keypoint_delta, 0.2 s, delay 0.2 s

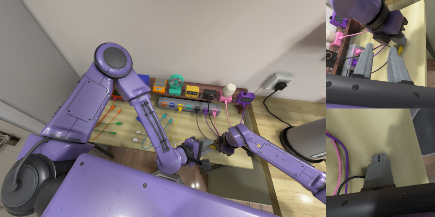R 299 666 172, 0 100 0, -42 0 -91, 1. L 190 520 150, 82 44 36, -9 73 -67, 28. Base. Head 16 57. Camera 679, 0 84 54, 100 0 0

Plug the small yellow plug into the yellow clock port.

R499483502498500492502500501 L500500500 B500500500
